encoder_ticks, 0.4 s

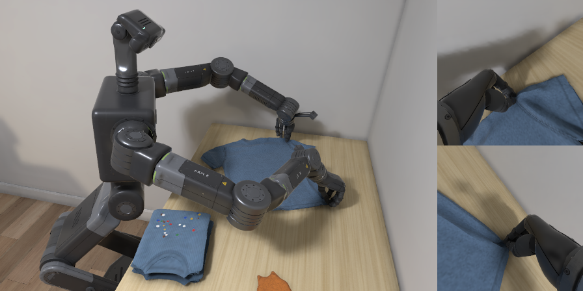R joints 78 33 -81 77 45 -59 53, 657 -173 16, 5 0 -100, 100 0 5, 0, tips 13 44 122, 21 47 124, 3 47 126, -12 47 122, -28 49 109. L joints 99 14 -121 56 75 -81 115, 649 225 26, 0 0 -100, -37 -93 0, 0, tips 14 -39 124, 20 -50 126, 5 -51 126, -13 -51 122, -28 -52 110. Torso joints 240. Base. Camera 147 -969 791, 13 83 -54, 99 -16 -1
2931,2418,1125,2922,2560,1380,2656,0,13,44,122,21,47,124,3,47,126,-12,47,122,-28,49,109,3176,2209,673,2686,2900,1122,3356,0,14,-39,124,20,-50,126,5,-51,126,-13,-51,122,-28,-52,110,240,0,0,2048

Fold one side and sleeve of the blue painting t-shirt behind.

2928,2418,1124,2919,2560,1382,2656,0,20,75,104,18,27,114,5,36,119,-12,48,122,-28,49,109,3174,2211,673,2688,2897,1126,3354,47,15,-15,124,21,-79,125,4,-77,125,-13,-76,121,-27,-79,110,240,0,0,2048
